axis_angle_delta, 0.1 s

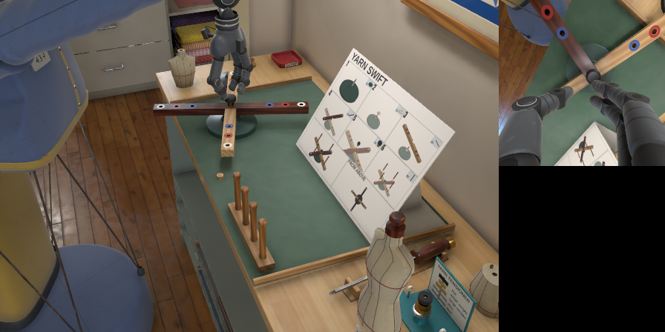R 587 110 151, 0 0 -100, 58 81 0, 30, tips 0 -27 177, 15 25 178, -15 26 178. Camera 760 -1192 862, -8 80 -60, 100 8 -2

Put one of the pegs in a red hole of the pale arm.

position: 1.0 -5.3 0.5; rotation: 0.07 0.05 1.00 1.0; gripper: 2.2; thumb: 0.0 0.6 -0.2; index: 0.0 -0.5 -0.2; middle: 0.0 -0.5 -0.2
